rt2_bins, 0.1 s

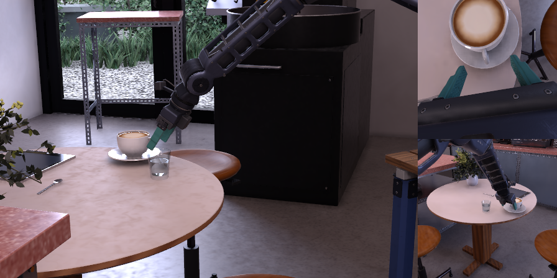R 800 674 60, 39 37 -84, 69 -72 0, 81. Camera -961 1366 572, 87 -42 -26, -44 -90 -2

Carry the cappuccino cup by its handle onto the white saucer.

0 121 122 137 127 130 128 0
